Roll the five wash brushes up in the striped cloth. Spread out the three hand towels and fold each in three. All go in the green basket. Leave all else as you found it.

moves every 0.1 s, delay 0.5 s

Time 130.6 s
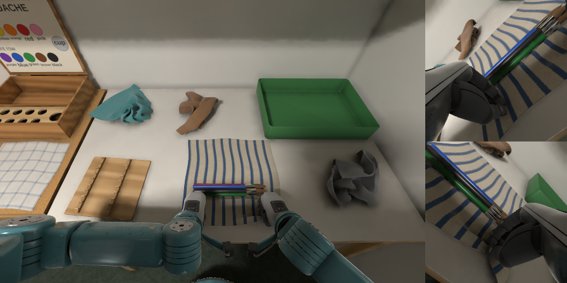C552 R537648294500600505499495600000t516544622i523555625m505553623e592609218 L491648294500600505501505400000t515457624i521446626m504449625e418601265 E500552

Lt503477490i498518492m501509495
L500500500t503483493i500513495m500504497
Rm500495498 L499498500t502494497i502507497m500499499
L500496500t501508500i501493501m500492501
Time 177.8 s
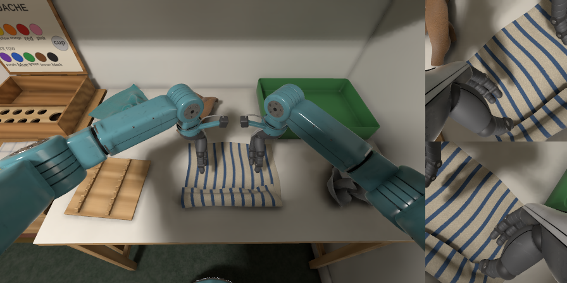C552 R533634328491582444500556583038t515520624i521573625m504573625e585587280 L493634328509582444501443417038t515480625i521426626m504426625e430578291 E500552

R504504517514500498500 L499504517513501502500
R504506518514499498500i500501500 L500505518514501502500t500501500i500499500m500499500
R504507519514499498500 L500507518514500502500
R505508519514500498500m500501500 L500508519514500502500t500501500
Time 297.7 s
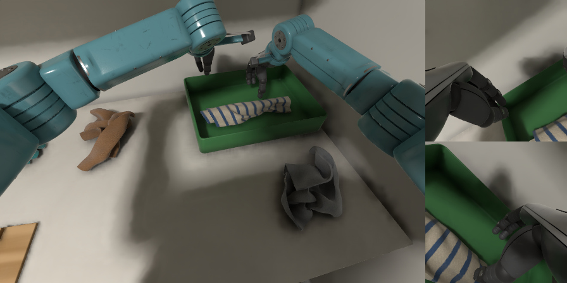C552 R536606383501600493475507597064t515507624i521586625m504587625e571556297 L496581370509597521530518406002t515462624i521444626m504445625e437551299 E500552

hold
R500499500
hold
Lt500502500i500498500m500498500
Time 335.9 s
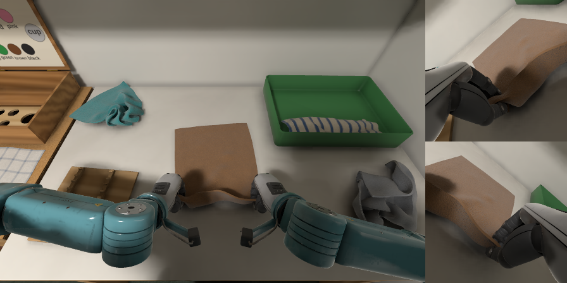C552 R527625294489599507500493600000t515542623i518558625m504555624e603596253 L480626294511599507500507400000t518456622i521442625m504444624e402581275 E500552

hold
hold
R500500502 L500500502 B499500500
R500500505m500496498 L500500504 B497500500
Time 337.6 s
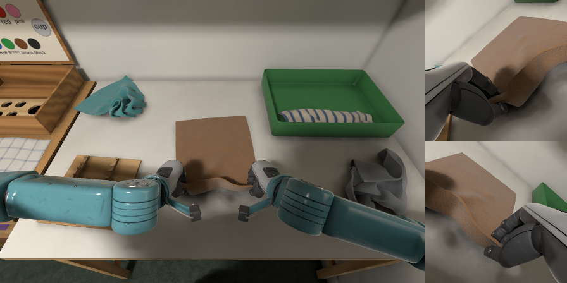C552 R527626305489599505500495600000t517542623i521557625m504553623e602595258 L480626305511599506500506400000t518456622i521442625m504444624e401578278 E500552

hold
hold
hold
R500500498503500500500 L499501497503500500500
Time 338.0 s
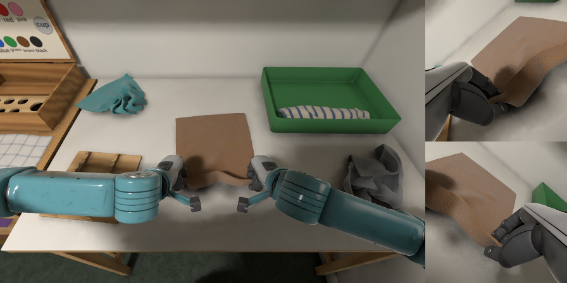C552 R527626308489599505500495600000t517542623i521557625m504553623e601595258 L480626308511599506500506400000t518456622i521442625m504444624e401577278 E500552

R500501495506500500500 L499501495506500500500
R500501494507500500500 L499501493507500500500
R499501494507500500500 L499500494507500500500
R499501495507500500500i499482492 L499501494507500500500
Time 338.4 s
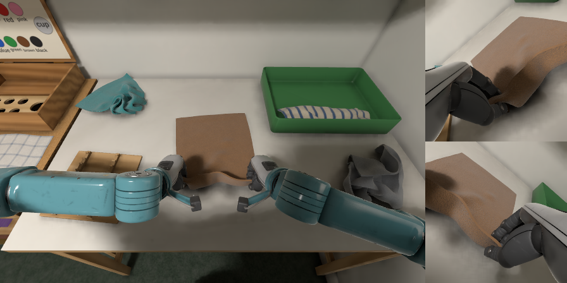C552 R527626308489599505500495600000t517542623i521557625m504553623e601595258 L480626308511599506500506400000t518456622i521442625m504444624e401577278 E500552

R500500495506501500500 L500501495506500500500t500482492
R500500496504501500500t500516494i500486495m500498500 L500500496504500500500t500488495i499513496m500503499
Rt499503499i501495498m500503501 L500500497t498501500i499504499m500498501
R500500498t498492501i501502500m500507502 L500500498t497510502i500498500m500496501
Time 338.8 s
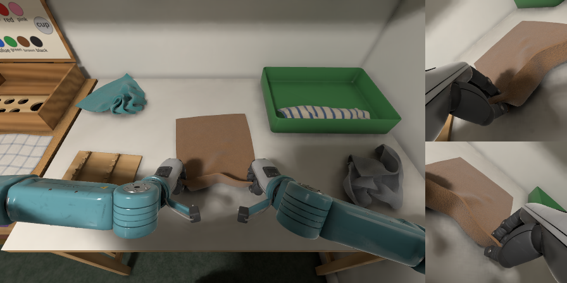C552 R527626306489599513500487599000t517542623i521557626m504553623e602596256 L480626306511598514500514401000t518456622i521442625m504444624e401579276 E500552

Rt498493501i500501500m500505502 Lt497510502m500496501
R500500499t498487501i499507500m500509501 L500499499t498514502i500493500m500494501
R500500499t499495501i500503500m500503501 L500499498t499506501i500497501m500498501
R500499498t500493500i500507500m500507500 Lt500507500i500494500m500494500
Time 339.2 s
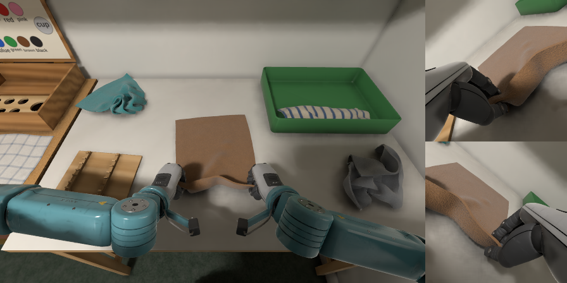C552 R527627305489597521501479598000t517542623i521558626m504553624e603597252 L480627305511597521500521402000t518456622i521442625m504444624e401581274 E500552

R500499498t500499500i500502500m500502500 L500500499t500501500i500499500m500498500
R500499498t500494500i500506500m500507500 L500500498t501506500i500494500m500493500
R500499498t500499500i500501500m500501500 L500499497t500501500i500498500m500498500
R500499497498499500500t500494500i500506500m500506500 L500499497498500500500t500506500i500494500m500494500
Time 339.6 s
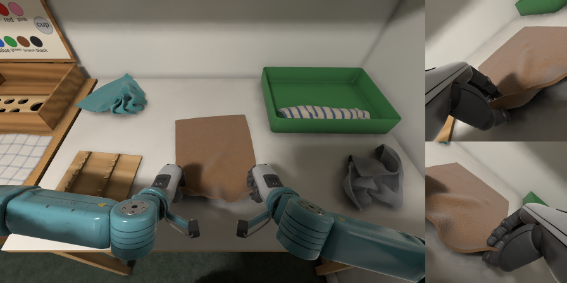C552 R527626304489597521501479598014t515532624i521561626m504561625e603597252 L480626304511597521500521402016t515469625i521438625m504438625e401581274 E500552

R500499496496499500500t500498500i500501500m500501500 L500499496496500500500t500501500i500499500m500499500
R500498496496500500500t500493500i500506500m500506500 L500498496495500500500t500506500i500494500m500494500
R500498495496500500500t500498500i500501500m500501500 L500498495495500500500t500501500i500499500m500499500
R500498496495500500500t500494500i500506500m500506500 L500498496495500500500t500506500i500494500m500494500
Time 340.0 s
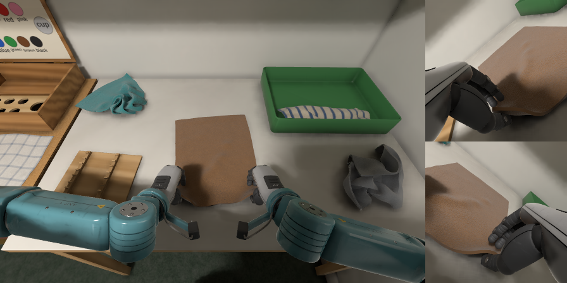C552 R527626303489597521501479598024t515527625i521566626m504567626e603597252 L480626303511597521500521402026t515474625i521433626m504433625e401582274 E500552

R500497497495500500500t500499500i500501500m500501500 L500497497496500501500t500501500i500499500m500499500
R500494499496500500500t500496500i500505500m500504500 L500494499496500501500t500504500i500496500m500496500e500493506
R500491500496500500500t501499500i500501500m500501500 L500491500496500500500t500501500i500499500m500499500
R500488501497500500500t501497500i500503500m500503500 L500487502497500500500t500503500i500497500m500498500
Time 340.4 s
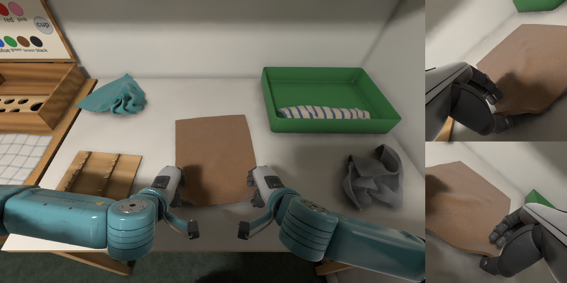C552 R527626301489598516500484599033t515523625i521571626m504571626e603597252 L480626301511598515500515401034t515478625i521429626m504428625e401581274 E500552

R499484503497500500500i500501500 L500484502497500500500i500499500
R500481504497500500500t500498500i500502500e494495516 L500481503497500500500i500498500m500498500
R500480504497500499500e495494517 L500480504497500500500m500499500
R500487502 L501487502
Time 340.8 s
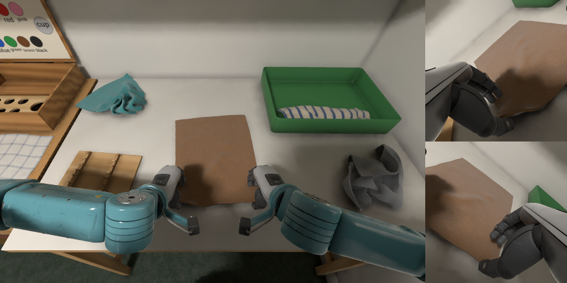C552 R527624300489599509500490600040t515519625i521575626m504575626e602597254 L480624300510599509500509400041t515481625i521425626m504425625e401580275 E500552

R500495500499500500500 L500495501
hold
hold
hold
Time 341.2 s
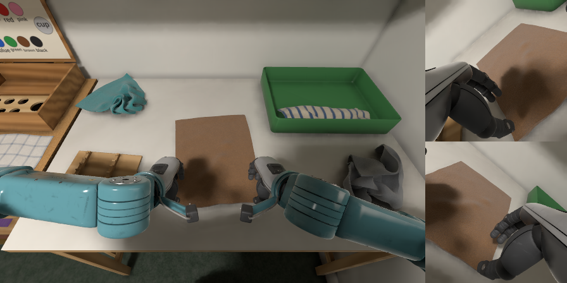C552 R527617301489599505500495600044t515517625i521577626m504577626e600595258 L480616301510599505500505400045t515483625i521423626m504423626e401577278 E500552

hold
hold
hold
hold
R500505502500499498500t500501500i500499500m500499500 L501506497499499502500t501500500i500501500m500501500
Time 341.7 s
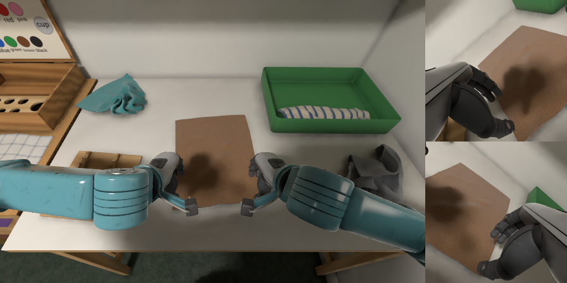C552 R527614301489599503500497600045t515517625i521577626m504577626e599594261 L480614301510599504500504400045t515483625i521423626m504423626e402575279 E500552

R501511503500497496500 L503511495499497504500t501498500
R501513503500496495500i500498500m500498500 L504513494499496504500t501494499i500503499m500502499
R501512502500496496500 L504512495500496504500t500498500i500503500m500502500
R500510501500496496500t500505499i500496499m500498499 L502511496500496505500t500497500
R500510501500497496500t500502500i500499500m500499500 L502510497499496505500t500501500m500501500e514505505
R500510501500498497500 L501510499
R500510500 L500510500500499501500
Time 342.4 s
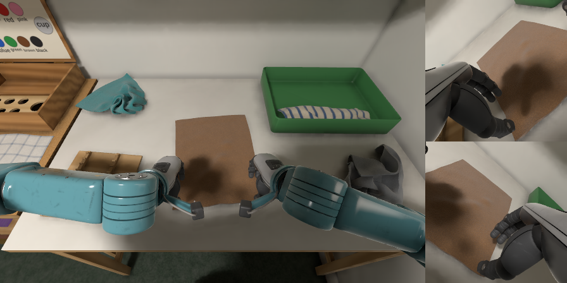C552 R527617302493600503497497600044t515518625i521576626m504576626e599594261 L480617300507600503503503400043t515482625i521423626m504424625e404577280 E500552

R500509500 L500509500
R500509500 L500508500
R500509500 L500508500
R500508500 L500509500
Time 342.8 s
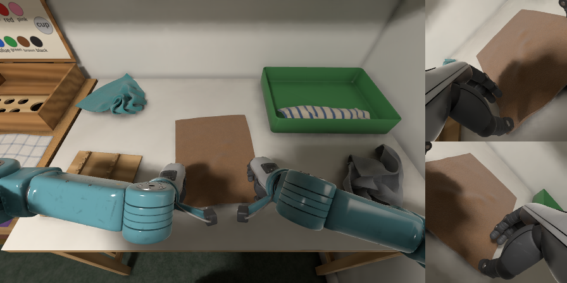C552 R528621302499600503492497600038t515520624i521573625m504574625e599594261 L481622298501600503508503400038t515479625i521426626m504425625e410580281 E500552

R500507500 L500508500
R500507500 L500506500
L500504500
hold
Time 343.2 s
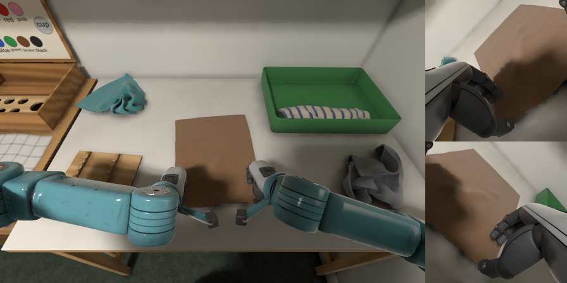C552 R528626303500600503491497600040t515520624i521575626m504574626e600595259 L481626298500600503509503400039t515480624i521426626m504426625e410582280 E500552

hold
Rt500502500i500498500m500499500 Lt500498500i500502500
Rt500507499i500495499m500497499 Lt500492499i500506499m500502500
Rt501511498i500492499m500496499 Lt501486497i500509498m500504499
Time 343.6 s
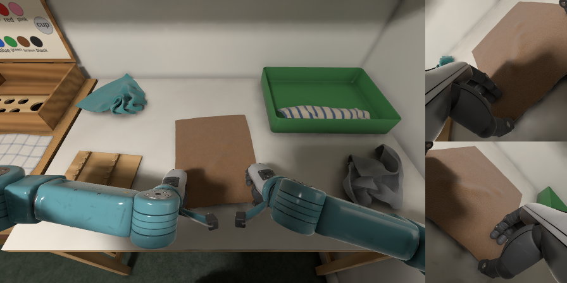C552 R528628303500600503491497600039t515520624i521574626m504574625e600596258 L481628299500600503509503400039t515480624i521426626m504426625e410583279 E500552

Rt501510498m500496499 Lt501486497i499510498m500505499
Rt501510498i499492499m500496500 Lt501488497i499509498m500505499
Rt500505499i500495499 Lt500494499
Rt500504499i500495499m500496500 Lm500503500
Rt499501501 Lt500500501i500502500m500502501
Rt500501500 Lt500499501i500503501
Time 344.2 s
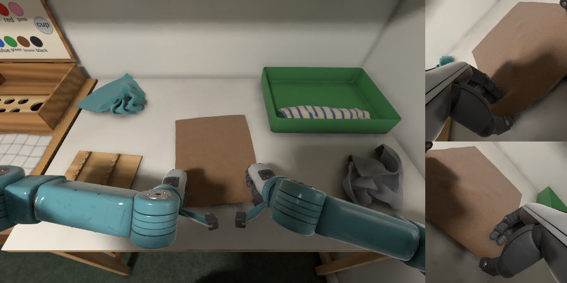C552 R528628303500600503491497600034t515523624i521572625m504572625e600596258 L481628299500600503509503400033t515477624i521429625m504427625e410583279 E500552

Rm500498500 Lt500500501m500502501
Rt500504499i500497500m500497500 Lt500498500i500504500m500503500
Rt500503500 Lt500499500
Rt501509498i500493499m500496500
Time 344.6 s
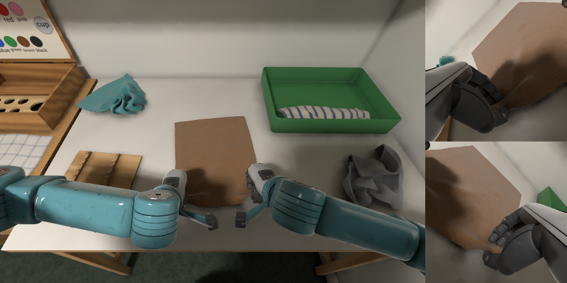C552 R528629303500600503491497600017t516534622i521564624m504568624e600596258 L481629299500600503509503400013t516464621i520438623m504433623e410583279 E500552

Rt501511497i499492498m500495499 Lt500501500i500501500
Rt501512496i499490497m500494499 Lt500496499i500503499m500502500
Rt501508498 Lt500493498i500506498m500503499
Rt501509497m500495499 Lt501487496i500510497m500505499
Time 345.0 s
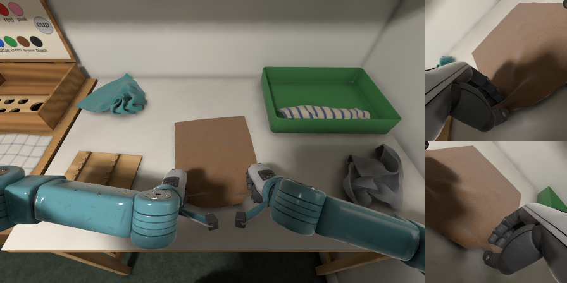C552 R528629303500600503491497600014t516534622i521562624m504565624e600596258 L481629299500600503509503400011t516464622i520439624m504435624e410583279 E500552

Ri500492498 Lt502484494i500512496m500506498
Rt501513495i500489496m500494498 Lt502484494i500512496m500506499
Lm500505499
Rt501516493i499487495m501494498 Lt502484493i499513495
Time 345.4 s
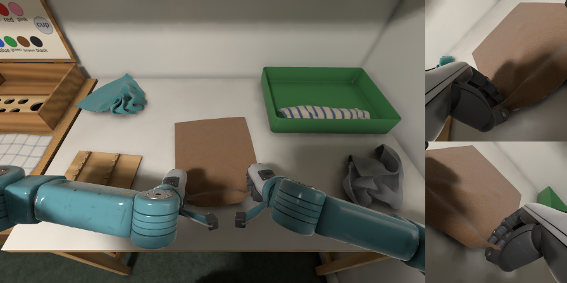C552 R528629303500600503491497600004t516540621i521558624m504561624e600596258 L481629299500600503509503400010t516464622i520440624m504437624e410583279 E500552

Rt501517493m501494498 Lt501483493i499514495m500504499
Ri499486495 Li499515495
Rt501518493m500494498 Lm500504499
Ri499485494 Lt501482492i498516494m500505498
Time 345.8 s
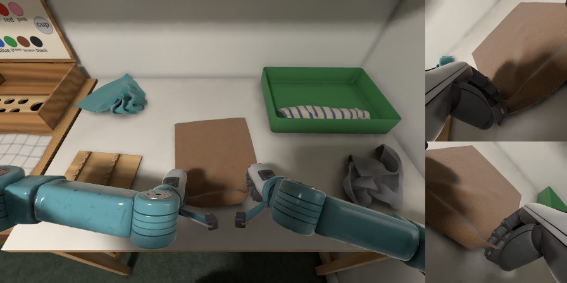C552 R528629303500600503491497600003t516540622i521558624m504559624e600596258 L481629299500600503509503400001t516459621i521443624m504442623e410583279 E500552

Rt502519492m500493498 Lt501481492
R500502500
Ri500484494
Rm501493497 Li501516493
Lt503480491m501505498
Rt502520491
Rm500493497
hold
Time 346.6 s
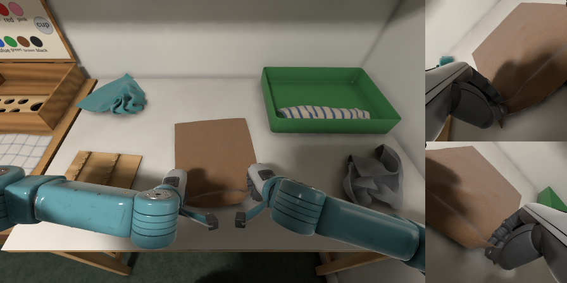C552 R528629303500600503491497600001t516541622i520558625m504557624e600596258 L481628299500600503509503400000t515459622i519443625m504445623e410583279 E500552

R500500500499500500500 L501500500
R500495501497500500500i500484493 L501496501497501500500
R500491503496500500500 L500491502496501500500
R499489504496500500500 L500488504497500500500
R499488504497500499500 L500489504497500500500e499491506
R500488505497500499500 L499489505496500499500
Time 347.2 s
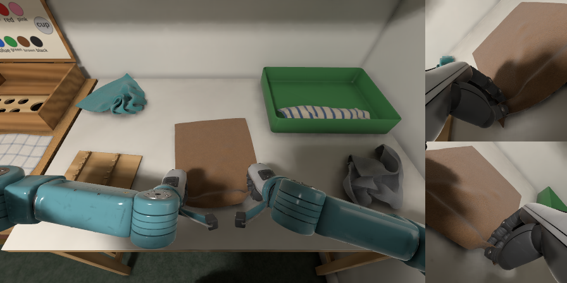C552 R528628303500600503491497600001t516541622i520557625m504557624e600596258 L481628299500600503509503400000t518459622i523444625m504446623e410583279 E500552

R499488507495500500500e496493514 L499488508495499499500
R499488510492500500500 L499488510493500500500
R499488512491500499500 L499487512491500500500
R499487514491500499500 L498487514490500499500
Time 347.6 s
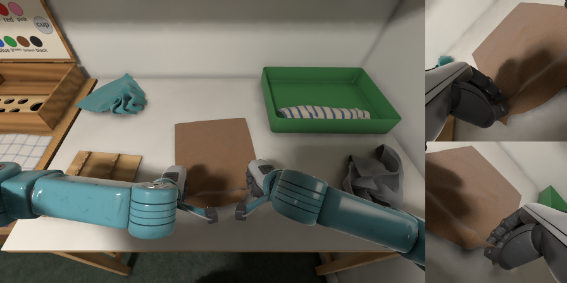C552 R527625303500600499491501600001t517541623i522557625m504556624e599595261 L481625299500600499508499400000t518459623i523444625m504446623e410581280 E500552

R499488516491500499500 L498488516491500499500
R498491517491500499500 L499491517491500499500
R498495518490500499500 L499496517490500499500
R499499518489500499500m500494497e489489516 L498499518489500499500
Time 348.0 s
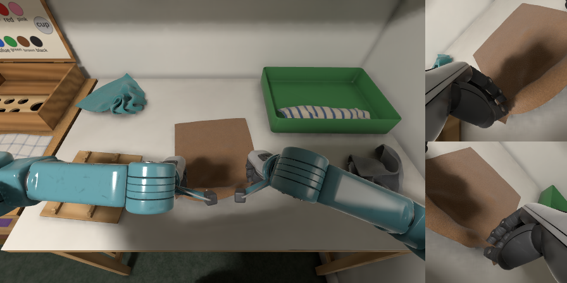C552 R527621305500600493491507599001t517540623i522557625m504556624e596592266 L481621302501600493509493401000t518459623i523444625m504446623e409577283 E500552

R499502519488500499500e492484518 L498501519488500499500
R498503520488500499500e490483518 L499502520488500498500
R498503520488500499500t501521491e488484517 L499503520488500498500
R498503518488500499500e488483517 L498504519488500499500
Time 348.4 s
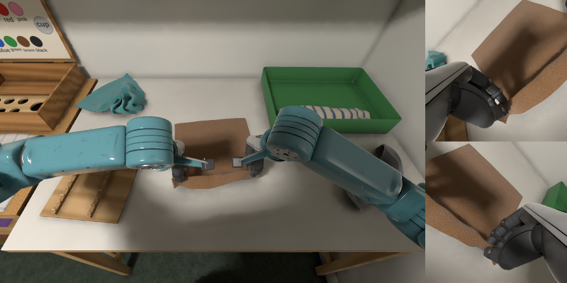C552 R527615312502597478492523597001t517540623i522557625m504556624e591589274 L480615308502597477508477403000t518459623i523444625m504446623e409573285 E500552

R499503517489500499500e488485515 L498505516489500499500
R499504515491500499500i498484494m501494498e487489511 L499504515491500499500i497516494
R499505513492500500500 L499505513492500499500
R499507512492500500500 L499506512492500500500
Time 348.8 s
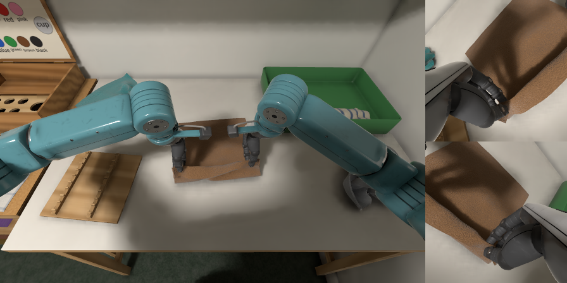C552 R526615319504592461492540591001t517540623i522556625m504555624e587583281 L480615315503592460508460409000t518459623i523444625m504447623e411571287 E500552

R499508511492500499500t501523490m500493497 L499508511492500500500t500478491m500504499
R499509510493500499500i497484493 L499509511493500499500i497516493
R499510509493500499500 L499510509493500499500
R499510508492500499500m501494497 L499510508492500499500t500477490i496517493m500504498
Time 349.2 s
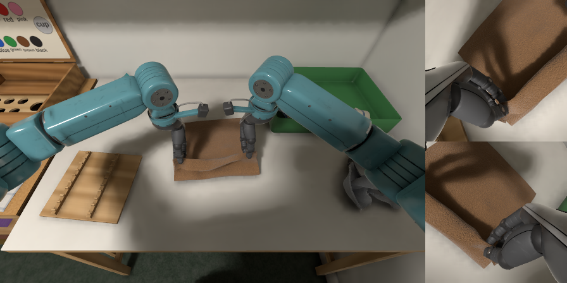C552 R526617326505584446493554584000t517540623i522556625m504555624e581577287 L479617322505584446507445416000t518459623i523444625m504447623e416570289 E500552

R499508506494500500500e488492506 L499508506494500500500m500505498
hold
Li500518492
hold
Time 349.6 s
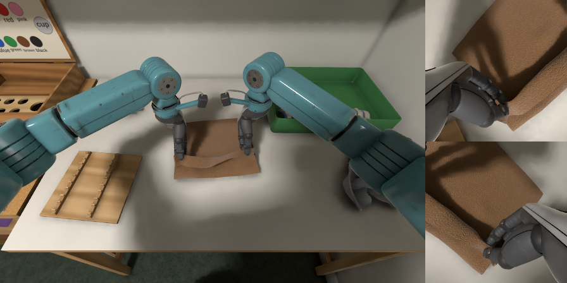C552 R525620330506576436493564576000t517539624i522555625m504554624e574575290 L479620327506577436506436424000t518460623i524445625m504447623e421569291 E500552

Lt501476489i498518492
Li493515493
Li492514494m501505498
hold
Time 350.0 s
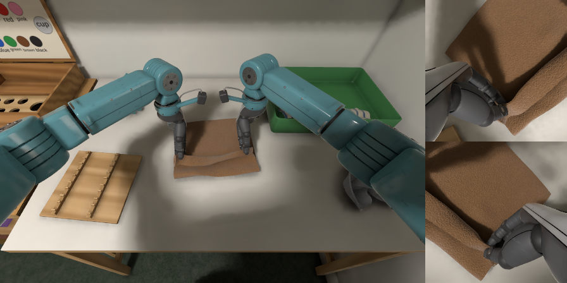C552 R525622333506571430494571570000t516539624i520555625m504553624e569572293 L478622329506571429506429430000t516460624i519445625m504448623e426569293 E500552

Li495516493
Li497518492
hold
hold
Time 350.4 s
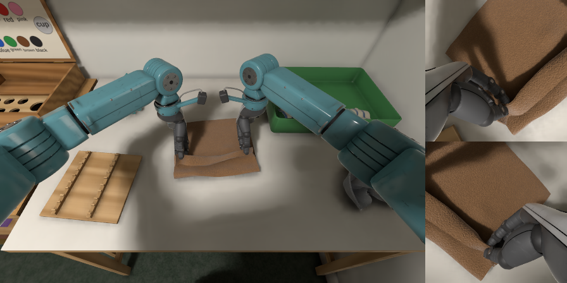C552 R525622333506571430494570571000t516539624i520555625m504553624e569572293 L478622329506571430506430429000t516459624i526447625m504448623e426569293 E500552

hold
Rt502523490 Lt502478490i502518492
R500500501501500500500t501515494i500490496m500498499 L500500501501500500500t501485494i502513495m500501500
R500500502502500500500t499502499i501499499m500503501e503497501 L500500501502500500500t499499499i501502498m500495501
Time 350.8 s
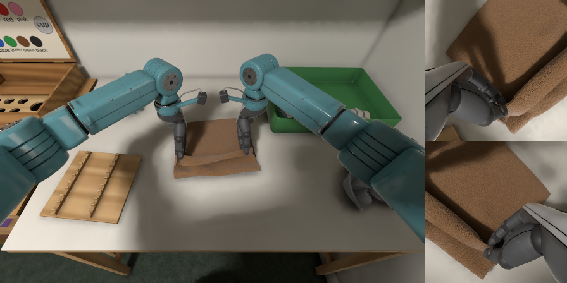C552 R525622333506571430494570571000t516539624i520555625m504553624e569572293 L478622329506571430506430429000t515459623i519445626m504448623e426569293 E500552

Rt499496501i501503501m500506502 L500501501t497504501i498498500m500495502
R501500501502500500500t499492501i501507500m500509501 L500501501502500500500t497510501i499493500m500490502
R500500501t499494501i501504501m500505501 L500500502t498508501i499497500m500494502
R500500501502500500500t499492500i500507500m500506500 L500500501502500500500t499509500i499492499m500489500
R499500502502500500500t500498500i500502500m500501500 L500500501502500500500t500501500i499497499m500495500
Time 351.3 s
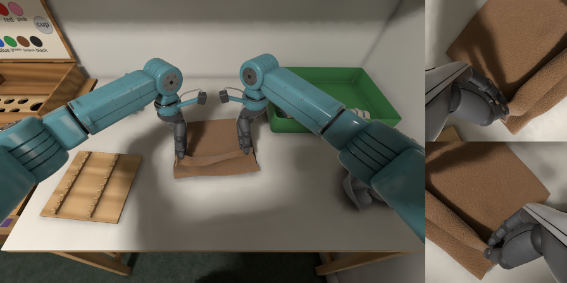C552 R525622333506572430494570571000t516539624i520555625m504553624e569572293 L478622329506571430506430429000t518459624i524445626m504448624e426569293 E500552

R500499502504500500500t500494500i500506500m500506500 L499498502504500501500t500505500i499492499m501490500
R500497503507500501500t500499500i500501500m500502500 L500496503507500501500t500502500m501494500
R500496503508500501500t500493500i500506500m500507500 L500495503508500500500t500508500i500491500m500492500
R500495503507500501500t500498500i500501500m500501500 L500496503507500500500t500504500i501498501m499500500
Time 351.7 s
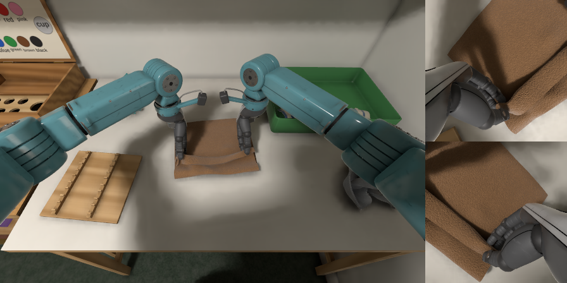C552 R525623333506573432494568573013t515533625i521561625m504562625e571571293 L478623330506573432506432427012t515467625i521439626m504440625e425569292 E500552

R499496503507500501500t500493500i500506500m500506500 L499496503507500501500t500508500i501496501m499498500
R500496503507500501500t500494500i500506500m500505500 L500496503507500501500m500499500e493496499
R500498502505500500500 L500498502505500500500i500498500
L500499501
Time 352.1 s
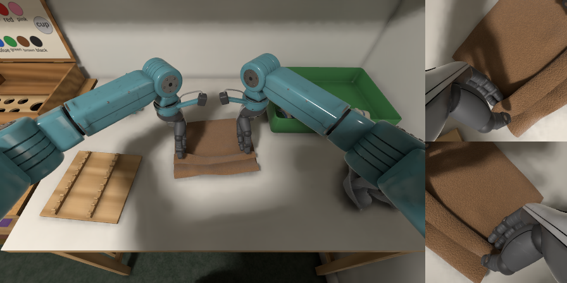C552 R525622334506577436493564576022t515528624i521566626m504566626e573572292 L478622330505577436506436424024t515471624i520433625m504431625e423569292 E500552

R500500500
hold
Rm500501500 L500500500m500499500
R500498505503500501500 L499498505503500500500
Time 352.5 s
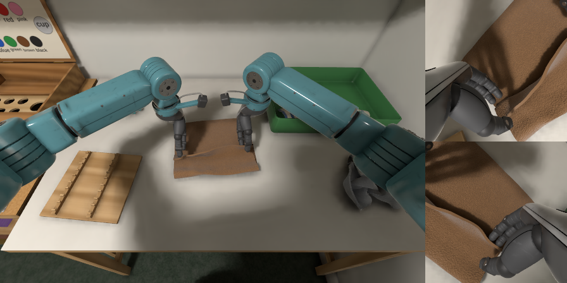C552 R525621336505584446493554584035t515522624i521572626m504572626e576573291 L478621332505584446507446416037t515479624i521426626m504427625e420569291 E500552

R499496511507500501500i500501500 L499496511507500501500t501501500i500499500
R499495514509500501500t500499500 L499495514509500501500
R499495514509500501500m500501500 L499496514509500501500m500499500
R499496514509500501500 L498496514509500501500t500501500i500499500
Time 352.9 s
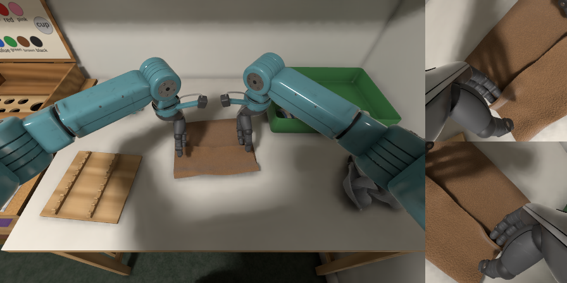C552 R525620337505585447493553585040t515519624i521574626m504574626e577573291 L478620333505585447507447415039t514480624i521426626m504426625e420568291 E500552

R498497514510500501500i500501500 L499497514510500501500t500501500
R498498515510500501500t501499500 L499498515510500501500m500499500
R499499515509500500500 L499498515509500501500t500501500
R499500515509500500500t500499500 L498499516509500500500
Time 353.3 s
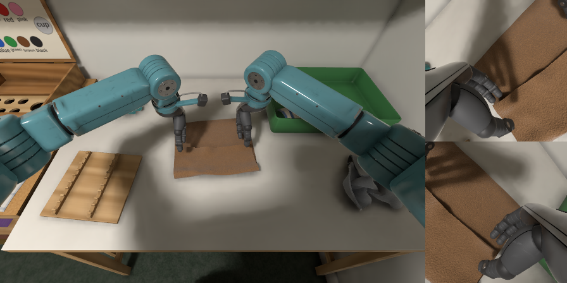C552 R524619341504590456492544589041t515519624i521575626m504575626e578572291 L478619337504590456507456411041t515481624i521425626m504425625e419568292 E500552

R498500515509500501500 L499500516510500500500
R498501515509500501500 L498501515510500501500
R499502516510500501500 L499502515509500501500
R499503517510500501500 L498503516509500501500
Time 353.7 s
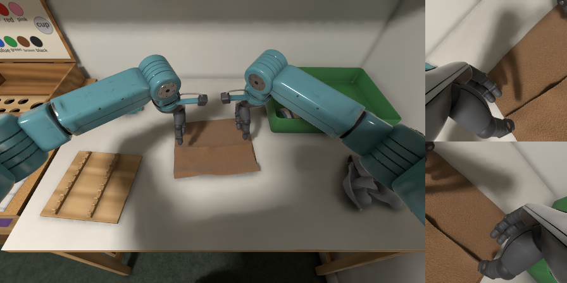C552 R524618348503595469491531595042t515518624i521576626m504576626e578572291 L477618344502595469508469405043t515482624i521424626m504424626e419567292 E500552

R499503517509500501500 L499504517509500501500
R498504517509500501500 L499504517509500500500e501500500
R498505516509500501500 L499505516509500500500
R499503511507500501500 L499503511507500501500
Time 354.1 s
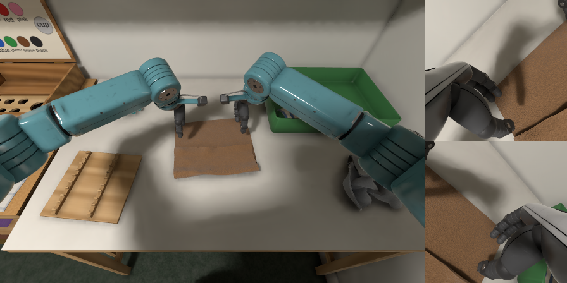C552 R523618355502598482491518598043t515518624i521576626m504576626e578573291 L476618351501598482508482402043t515482624i521424626m504424626e419567292 E500552

hold
hold
R500500500
R500501500
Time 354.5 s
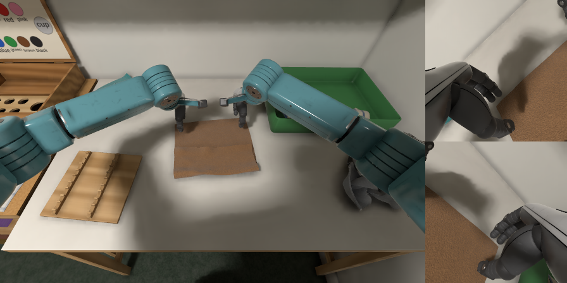C552 R522620363501600495491505599043t515518624i521576626m504576626e577574290 L476620359501600495508495400043t515482624i521424626m504424626e419568292 E500552

R500504501 L500504500
R501507501e500499501 L500508500
R501510501 L501510500
R501510502 L501510499
R500510501 L501510499
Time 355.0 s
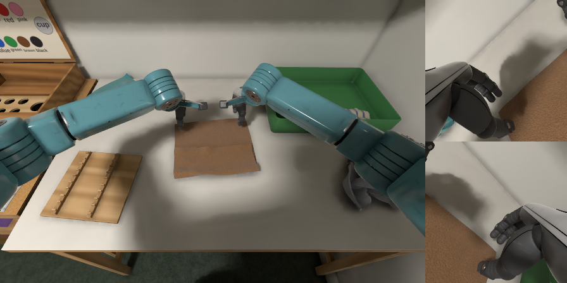C552 R522620365500600500491500600043t515518624i521576626m504576626e577575290 L476620361500600500508500400043t515482624i521424626m504424626e420568291 E500552

R500510501 L501510499
R501510501 L501510500
R501510502 L501510500
R500507501 L501506500
